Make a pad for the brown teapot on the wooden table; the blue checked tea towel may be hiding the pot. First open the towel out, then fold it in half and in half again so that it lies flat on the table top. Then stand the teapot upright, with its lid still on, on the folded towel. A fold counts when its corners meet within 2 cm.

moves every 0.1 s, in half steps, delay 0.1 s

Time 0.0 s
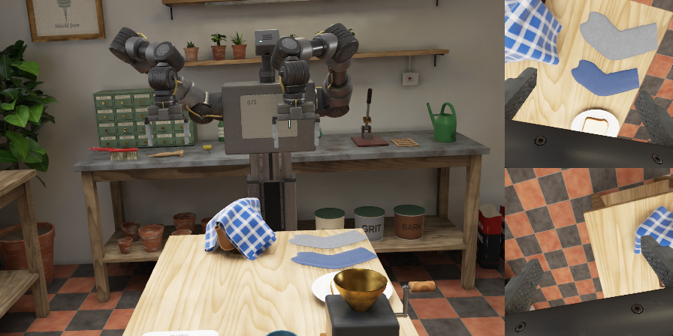C515 R424589674500600500600500498110e386507723 L527588636500600500600500498110e567514686

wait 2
R496498500
R487496501498502499500
R477492504494504498500
R467490506493506497500e480500535
R460486508493508497500e477500542
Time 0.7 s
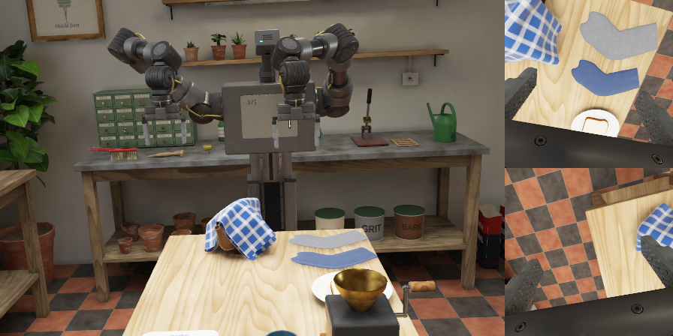C515 R421588674501600498600499496110e385508725 L527588636500600500600500498110e567514686

R453486509491508496500e474502550
R446486511489510496500e464510557
R440488515487510495500e461514564
R436490520488510493500e457522569
R437496522487510490500e454530572
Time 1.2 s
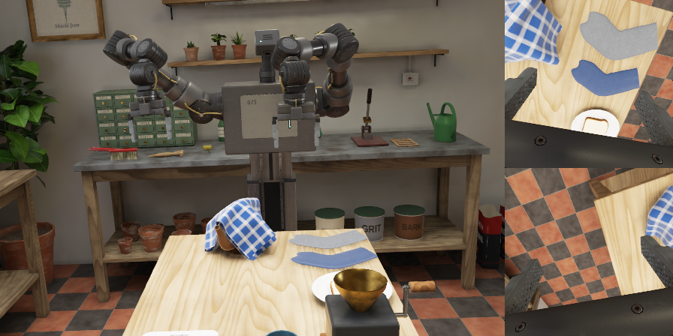C515 R408585676505599489599494489110e377509738 L527588636500600500600500498110e567514686

R437500522485510490500e452540576
R441508524486510488500e452548576
R447514524484508485500e451560573
R455522521485504483500e452570567
R465530518485502483500e454578561
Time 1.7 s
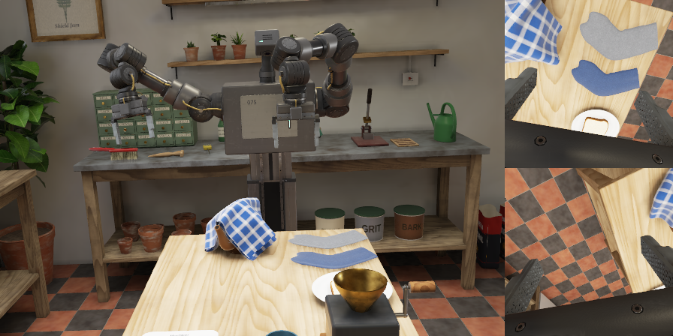C515 R394586681515596476597481483110e365520756 L527588636500600500600500498110e567514686

R478538513484498481500e457590549
R491544505484496481500e459598537
R506548496484490481500e463604522
R520548487484486481500e470604505
R537546478484482481500e476602490
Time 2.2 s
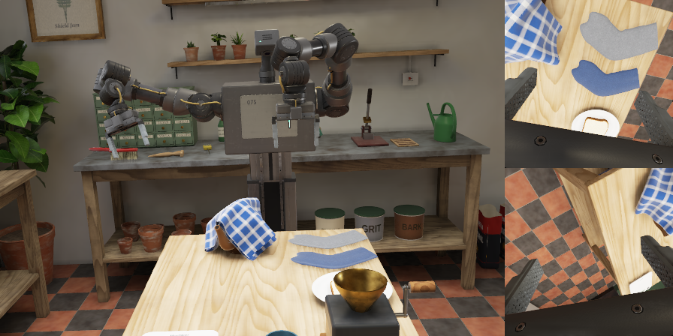C515 R391596683532588465592463491110e354543767 L526588636500600500600500498110e567514685

R553542470483480483500e483598474
R566538464483476484500e487594458
R579530458484472487500e493588441
R589520456482468491500e500578429
R596514454481466493500e504564420
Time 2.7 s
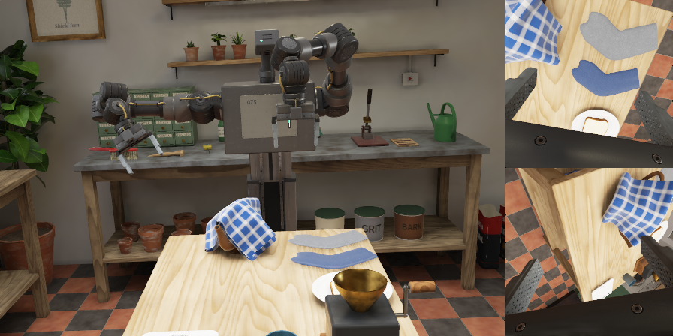C515 R406606675551577462586451515110e350566759 L526588636500600500600500498110e567514685

R600506456480464496500e511550414
R603498457481464499500e518534408
R603492464481462503500e523518406
R601486469481464505500e526506409
R597484474479464509500e529494412
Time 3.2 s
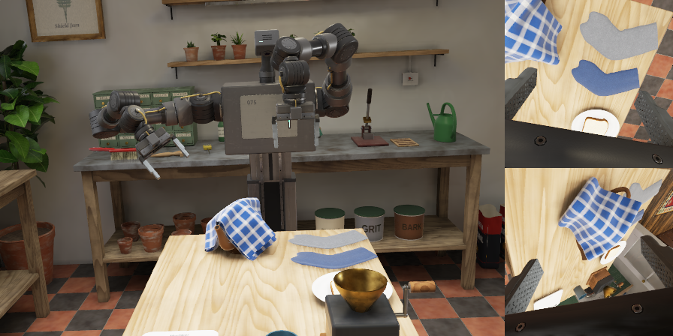C515 R430606665563571468575455548110e354578738 L526588636500600500600500498110e567514686

R591482478481466510500e532486416
R584480484482468512500e534476421
R574482489482470512500e531472428
R566484492483472515500e532466435
R559484493484476513500e530466445
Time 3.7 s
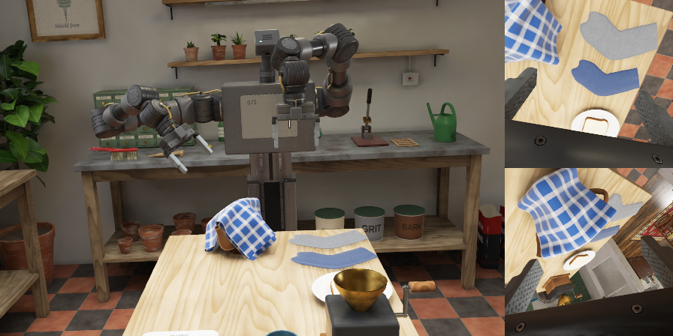C515 R451602661564572474562471573110e362574718 L527588636500600500600500498110e567514686

R549486496486478514500e528464453
R542488497488482513500e525466460
R533490498489484511500e525468469
R527492498492488510500e519472475
R520492499493490508500e514478482
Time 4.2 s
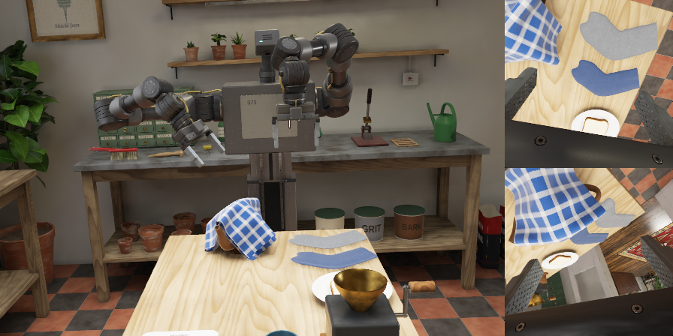C515 R461599660560576477551486585110e369565707 L527588636500600500600500498110e567514686

R513494501496494505500e512486487
R506498500497496503500e504492495
hold
hold
R498508495503500508496 L500500500500506500500
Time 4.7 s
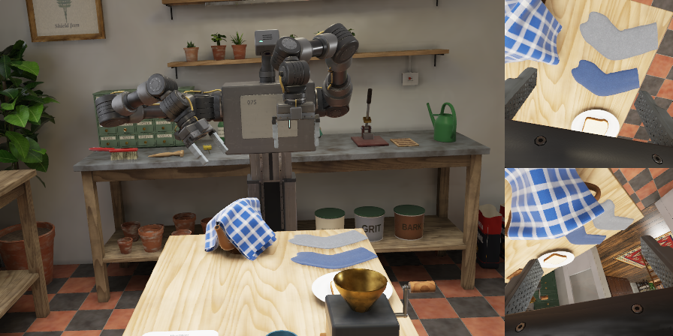C515 R464598660559578477548490587110e371562704 L527588636500600500600500498110e567514686

R496518490507500516489 L500500500500512500497
R495530481513500527500e543464457 L502500501500524500500
R494540476516502535492e559440450 L502500501500534500494
R491544473517502539500e569424450 L502500501500548500500
R490544472516500541492e576426451 L502500501500558500496
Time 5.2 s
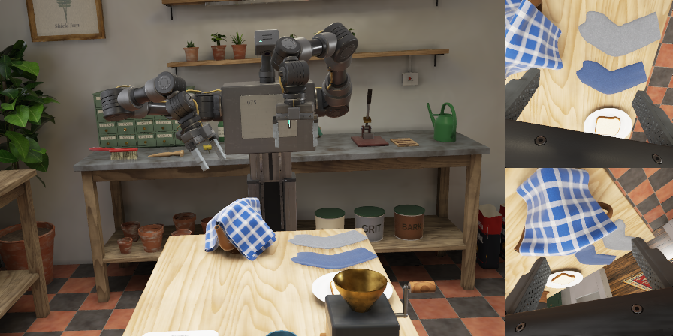C515 R462605656543589484550492586092e378556697 L526588636500600500598500480104e567513686

R489544474516500541500e584432452 L500500500500570500500
R489548474516500541493e595436452 L500498500500580500494
R489562474516500541500e601448452 L500500500500592500500
R491576475515500538500e603466453 L502500501500600500495
R495598481510500528500e585492459 L502500501500608500500e496490511
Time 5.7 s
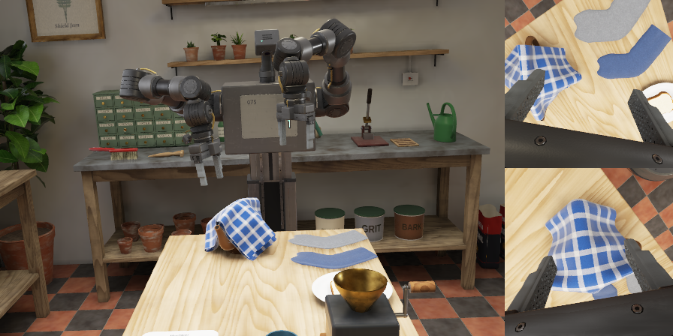C515 R460620649508600498552498586077e405539684 L527588636500600500558500419089e565509690

R498610488507500516500e557526465 L500500500500610500494e499498504
R498618495e528556468 L498498499500616500500e501504498
R499616497e513570473 L496498499500620500493
R500608500 L497500501500622500500e500500500
R501592503 L499500502500622500495e501502498
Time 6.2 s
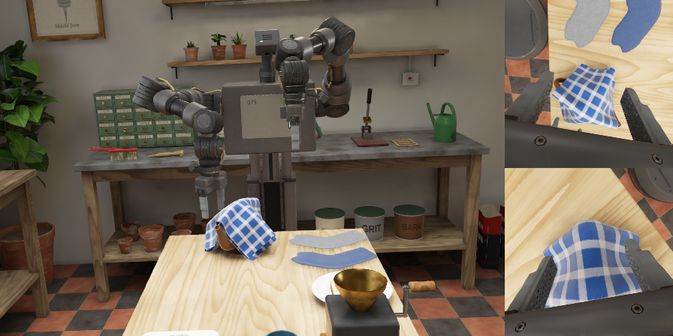C515 R459645647500600501552499586077e413547677 L527588636500600500476500403076e565508690

R501562503 L502500501500620500500e501504496
R502534501 L502500501500616500494e501500498
L501500503500610500500
R500504500499500502490 L499498502500606500496e499498502
R500500500499500502490 L500498500500598500500e500502500
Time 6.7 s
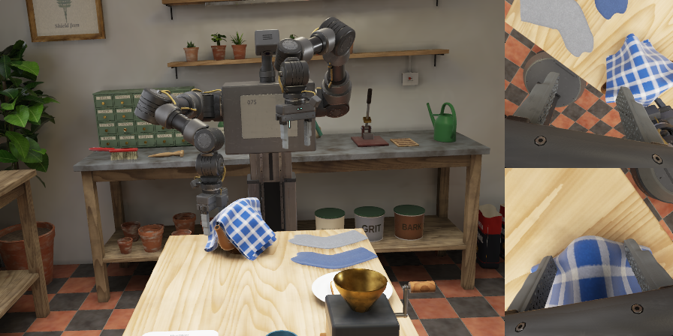C515 R460656647501600501552499586077e414556675 L527588636500600500406500465061e565508690

R500500500500500500490 L500500500500590500497
R500500500500500500490 L503500499500578500500e501502498
R500500500500500500490 L500500500500570500500
R499500502500500500490 L500500500500556500500e503504497
R502500501500500500490 L499500502500546500497
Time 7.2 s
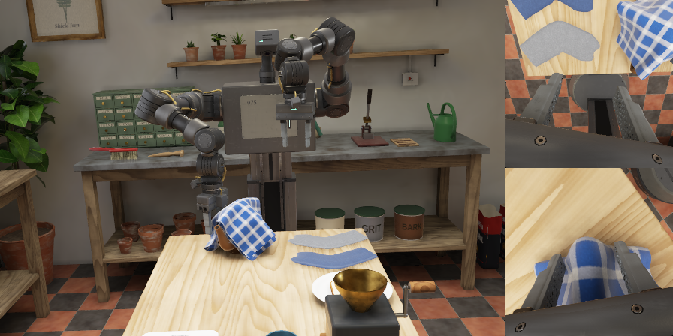C515 R460656647500600500552500586055e414556675 L527588636500600500406500533058e565508690

R502500501500500500490 L499498502500532500500
R500498500500500500490 L500498500500520500500
R500498500500500500490
R500498500500500500490 L500500500
L500500500500500500500
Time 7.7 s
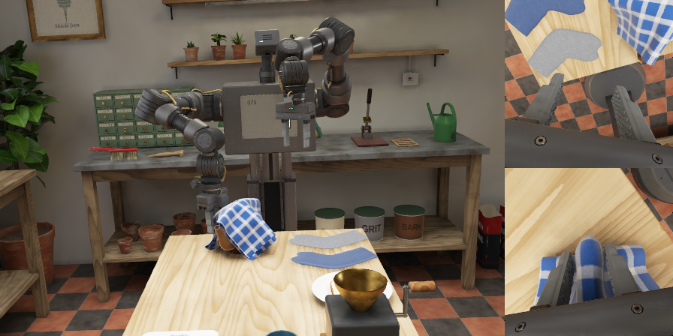C515 R460656647500600500552500586029e414556675 L527588636500600500414500551055e565508691

R500500500500500500490
R500500500500500500490
R499502502500500500495
hold
hold
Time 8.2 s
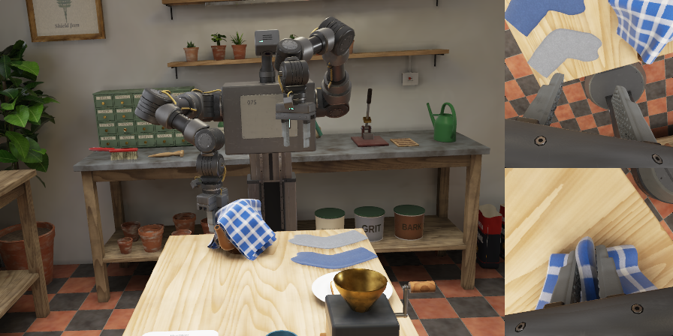C515 R460656647500600500552500586017e414557675 L527588636500600500414500551055e565508691

hold
hold
hold
R500498500500500500493
R500498500500500500493
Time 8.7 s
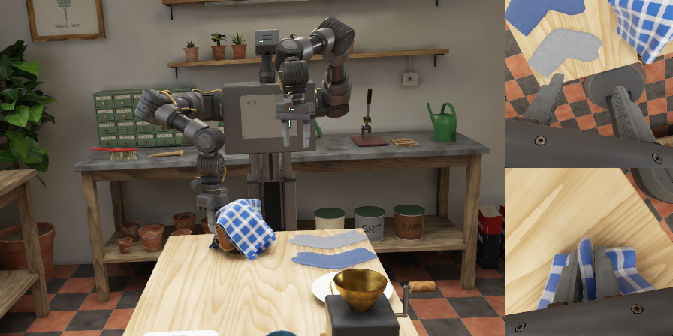C515 R460656647500600501552500586011e414557675 L527588636500600500414500551055e565508691

R500498500500500500495
R500500500500500500495
R500500500500500500495
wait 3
R502480501
R502458501
R500428500
R500410500
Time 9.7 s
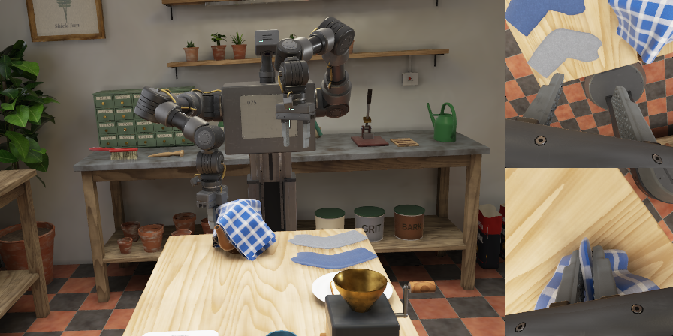C515 R460653647500600500552500586010e414554675 L527588636500600500414500551055e565508691

R500396500
R499396502e495428524
R497396501
R500394500500500500500
R500392500500498500500e508418533
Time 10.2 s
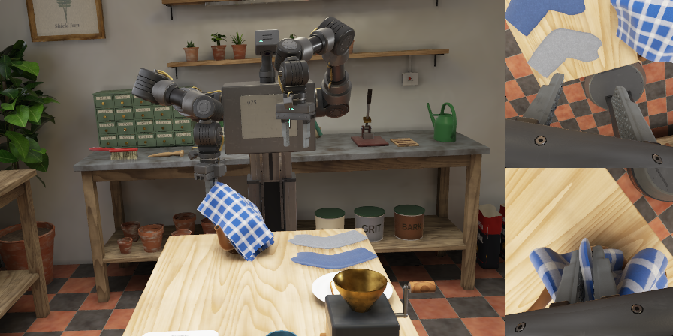C515 R459629647500600500552500586010e412539680 L527588636500600500414500551055e565508691

R500386500500496500500e514410540
R498382499498494499500e517412543
R498380499498492499500e521414549
R498376499498490499500e525416551
R498376499500490500500e532422549
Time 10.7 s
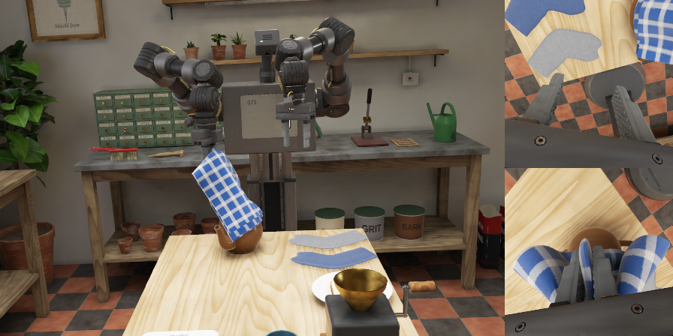C515 R459601647501600499548500588010e414519690 L527588636500600500414500551055e565508691

R498376499500490500500e541420553
R499378497498490499500e549424556
R497378497498490499500e555434552
R495380496497488501500e561446548
R481388488496480500500e561452542
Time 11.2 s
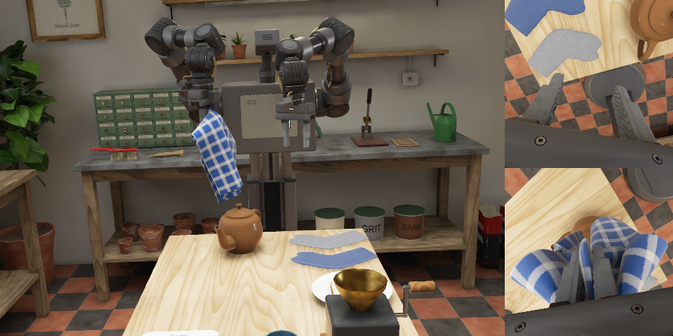C515 R458572647501600499541501591010e424500703 L527588636500600500414500551055e565508691

R467404480491472501500e552462538
R448438473489464500500
R439474469488460502500 L497502503
R432496464488458502500 L484514509
R432504464488458504500 L467532517497500501500
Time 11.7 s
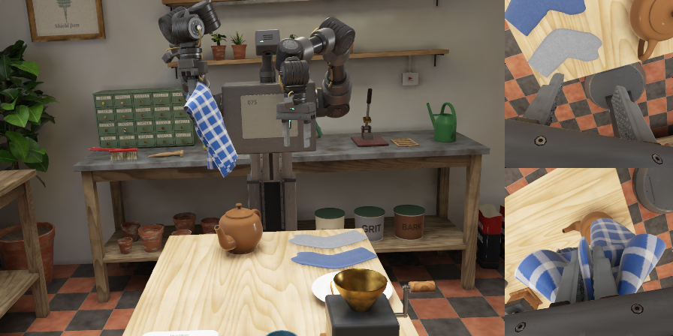C515 R449552641502600492515508599010e431493711 L527588636500600500414500551055e565508690

R435506463486458503500e455514495 L449554531497500503500
R437504464485458505500e454518492 L436568541494500504500
R436504466487458506500e455520488 L429576547494500504500
R434504465487460506500e461516491 L425576547494500504500
R434506465486460507500e461520491 L423576547494500504500
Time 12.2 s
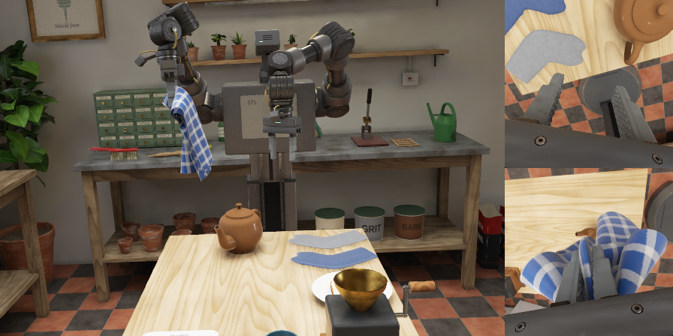C515 R434553633504598483483518597010e423496709 L515601643498600496414500551055e563513687

R436504466486460507500e463522490 L426578546494500504500
R448502473489466506500e471518493 L429582543493500506500
R463500481491476505500e479514494 L435584534493500506500
R480500490494486504500 L455576516491500505500
L476560501491500505500
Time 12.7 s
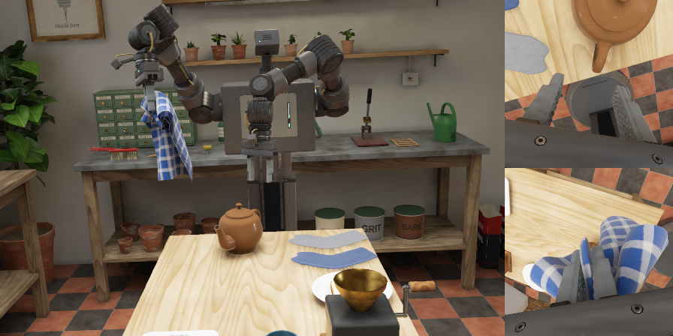C515 R421554625505597475455525586010e415500707 L497620653495599491414500551055e553524682

L491534494
L500514496497500503500
hold
L502498501
hold
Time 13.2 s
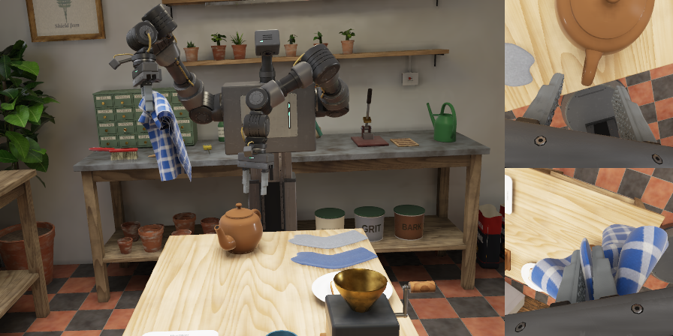C515 R420554625505596474452525584010e415501707 L493629653492599487414500551055e551529679

hold
hold
hold
hold
hold
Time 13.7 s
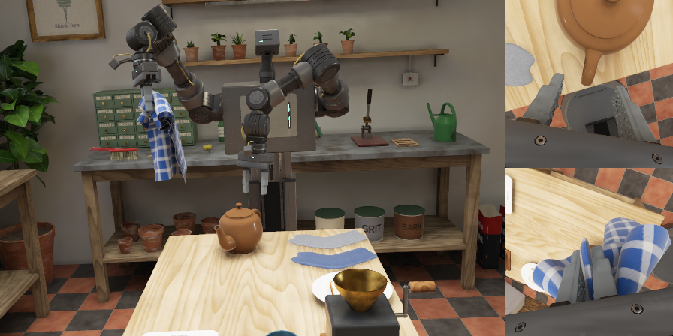C515 R420554625505596474452525584010e415501707 L493628653492599487414500551055e551529679

hold
hold
hold
hold
hold
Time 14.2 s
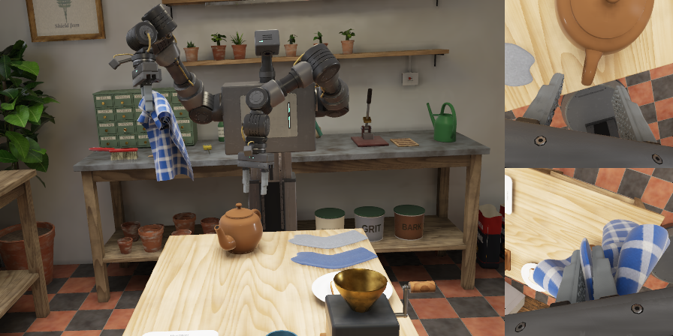C515 R420554625505596474452525584010e415501707 L493628653492599487414500551055e551529679

hold
hold
hold
hold
hold
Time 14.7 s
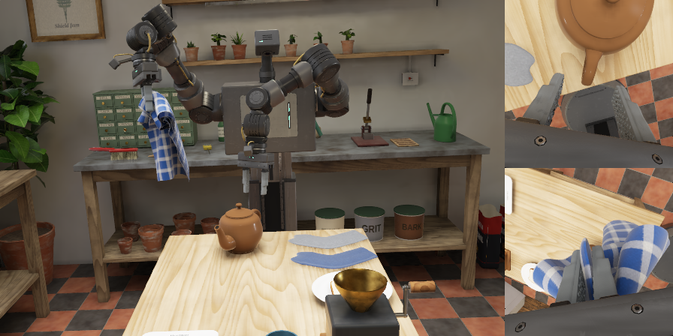C515 R420554625505596474452525584010e415501707 L493628653492599487414500551055e551529679

hold
hold
hold
hold
hold
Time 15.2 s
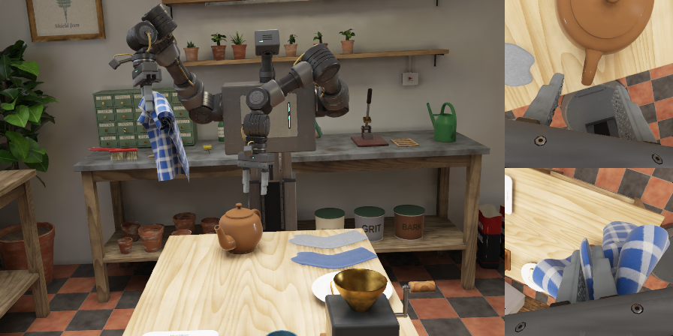C515 R420554625505596474452525584010e415501707 L493628653492599487414500551055e551529679

hold
hold
hold
hold
hold
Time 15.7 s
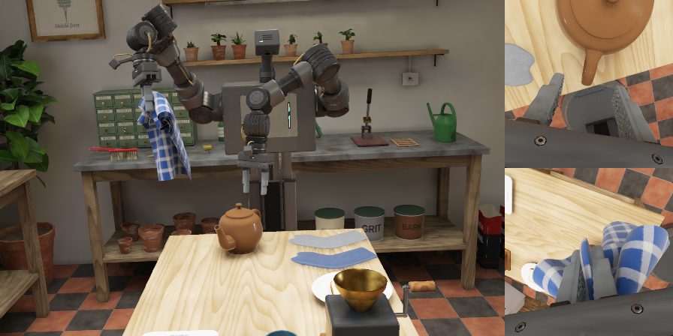C515 R420554625505596474452525584010e415501707 L493628653492599487414500551055e551529679

hold
hold
hold
hold
hold
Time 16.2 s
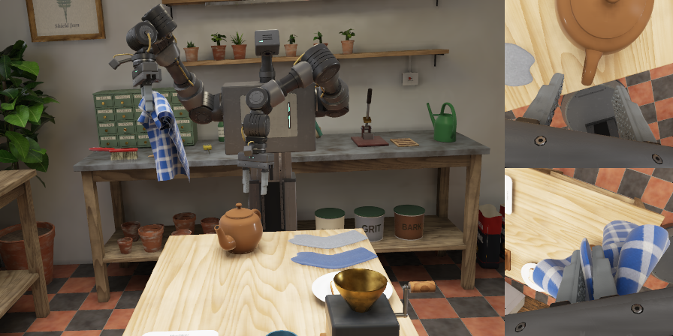C515 R420554625505596474452525584010e415501707 L493628653492599487414500551055e551529679

hold
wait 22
R501500498501490503500 L497518497
R501502498500480504500 L494540493
R500504496499470508500e499506491 L492568488
R499506493498464510500 L489580485
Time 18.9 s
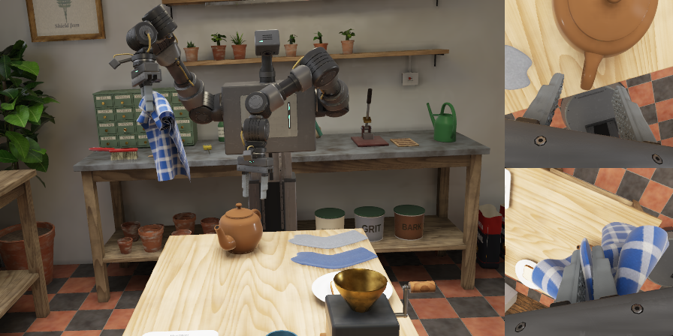C515 R420555625505597474445524580010e415501707 L493633652493599487414500551055e550532678

R499506493497458512500 L486584486e486580475
R500506494497458512500e503504493 L490578487e492582477
R501504496498458510500 L495570491e494570483
R501504496500460511500 L497562492e492560488
R500504496498464510500e502504490 L496548494e497552490
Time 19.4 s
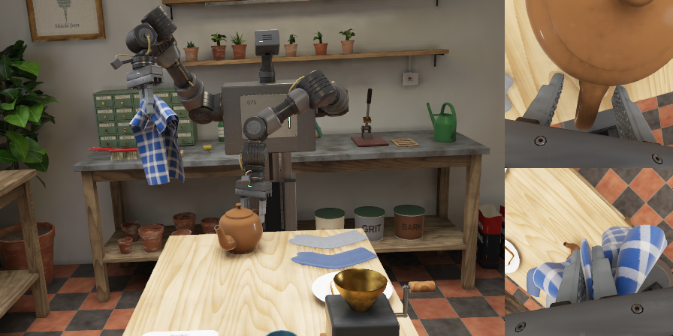C515 R420556623505597474420519556009e415502705 L490652649493599487414500551055e546549673

R500502496499472508500 L496536499e501544492
R499502497499484504500 L500520500e504524495
R500500500 L500508500e501510498
R501498503500498500500
L500498500500500500460
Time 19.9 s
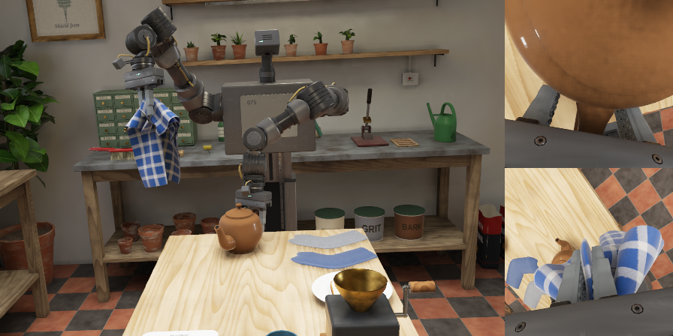C515 R419557622505596474411516542009e415503704 L490659648492599487414500551055e546558672

L499498502500500500460
L500500500500500500460
L500500500500500500462
R502500501
hold
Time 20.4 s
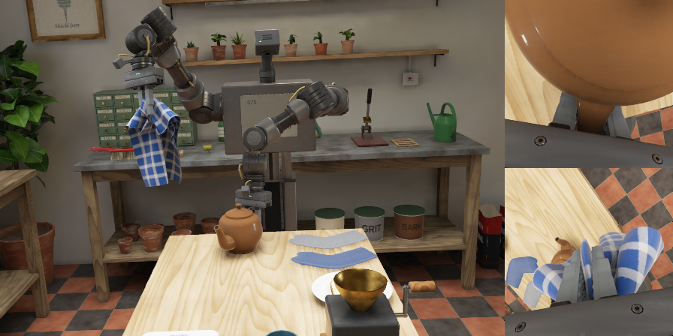C515 R419557622505597474411516542009e416503704 L490658649493599487414500551020e546558672

L500498500
L500492500
L500482500499500502500
L500472500497500503500
L500462500
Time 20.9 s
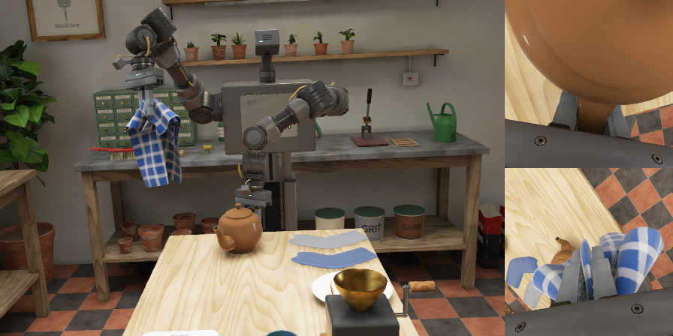C515 R419557622505597475411516542009e415503704 L490657648493599488414500551020e546557672

L500466500494500504500
L500470500
L500478500
hold
L500492500495500502500
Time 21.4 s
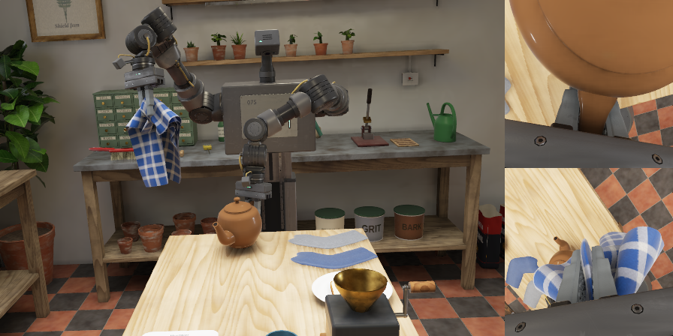C515 R419557622505597474411516542009e415503704 L490651649492599487414500551017e548553672

L500494500
L500494500492500503500
hold
hold
hold
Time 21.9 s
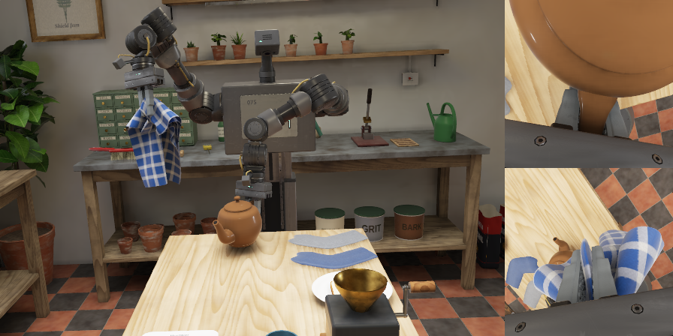C515 R419557622505597474411516542009e415503704 L490651649491598485414500551017e549552672

hold
hold
R500496504
R502496505
hold
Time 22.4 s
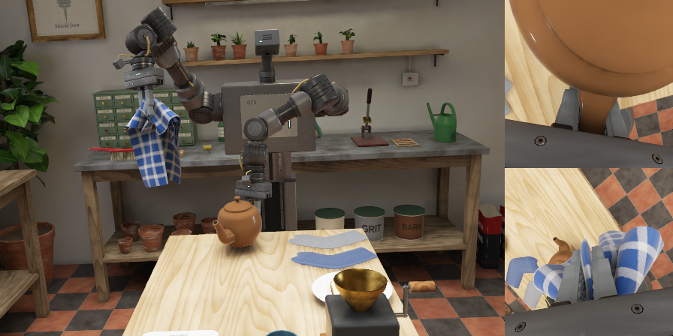C515 R419557622505597474411516542009e415502704 L490651648491598485414500551017e549552672

hold
hold
hold
hold
hold
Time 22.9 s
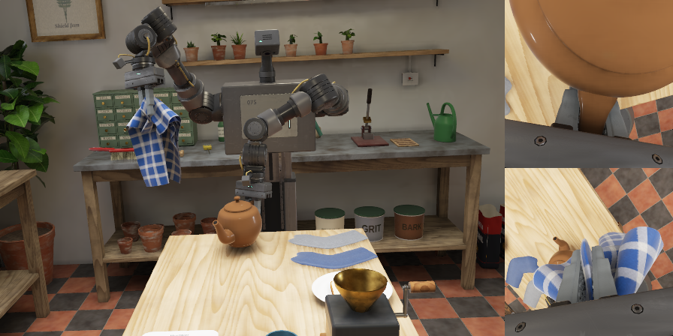C515 R420557622505597474411516542009e415502704 L490651648491598485414500551017e549552672

hold
hold
hold
R508500501501492503500 L508482501
R519502501500484504500 L518470503494500504500
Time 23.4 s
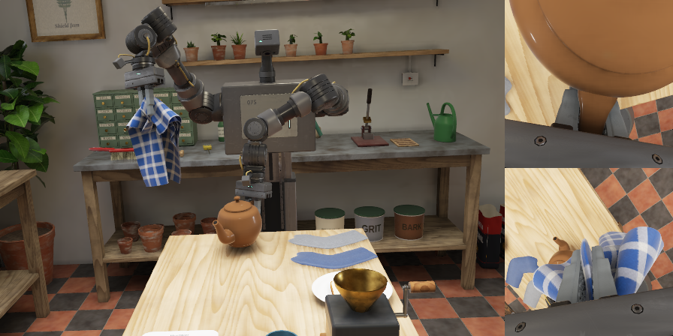C515 R420557622505597474411515542009e415502704 L490651649491598485414500551017e549552672

R532504502501472507500 L533454503
R540504501501466509500 L550446505494500504500
R545506501503460510500e522504487 L567448505e565454498
R546506499503460510500e523504486 L581462507e578460499
R546508499503460510500e524502488 L592480507e587474498
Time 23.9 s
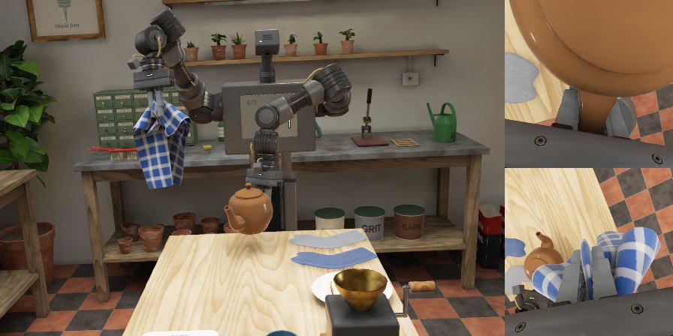C515 R428558622505597477402509518009e419502703 L501641650490598483414500551017e559544671

R544508498503460510500e525500491 L598490507e591484498
R545506501501460507500e524504488 L602496509e596488502
R543504500501460507500e526504489 L602494509e597490506
R543506500501460507500 L602494509e597492511
R543508500503458510500 L602494509e597492515
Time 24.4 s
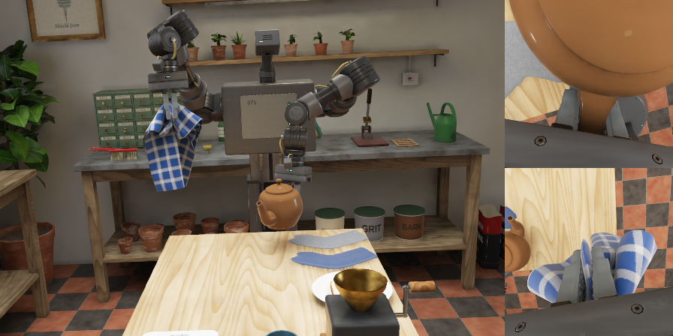C515 R438560622505598480401502485009e425503700 L525640652490598483414500551017e581540672

R543508500503458508500 L602496509e596496519
R543506500501460507500e529506488 L602496509e596498523
R543506500501460507500 L600496508e596500530
R543508500501460507500 L598496507e596504534
R541506499501460507500 L593500509e592514535
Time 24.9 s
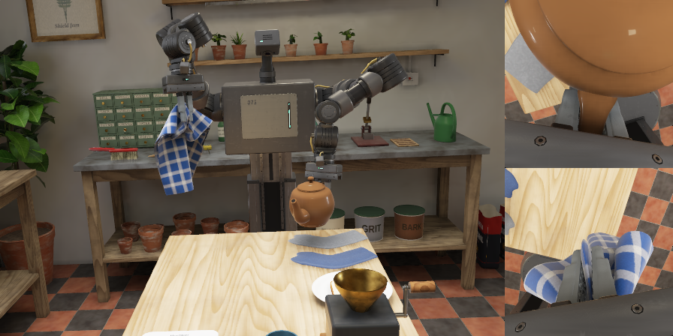C515 R449562621504598483412496452009e433503698 L549640654490598483414500551017e604539677

R543506500502460505500e531508487 L585510508e589534531
R543506500502460505500e531510487 L568526508e571544522
R541508499502460505500e532508489 L551540503
R540508497502460505500e535508493 L532548502
R539508499502460505500e536510491 L519548501
